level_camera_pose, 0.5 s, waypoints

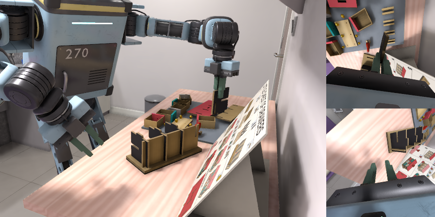R -165 300 561, 44 82 37, 62 -58 53, 26. L 203 243 861, 1 100 -1, 68 -1 -73, 5. Base. Camera 426, 1 33 94, 100 -3 0
R459575390544582537562442553026 L551561465501600499568499427005 B500500500

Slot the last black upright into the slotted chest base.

R459575390544582537562443553026 L540560458500600500599500484000
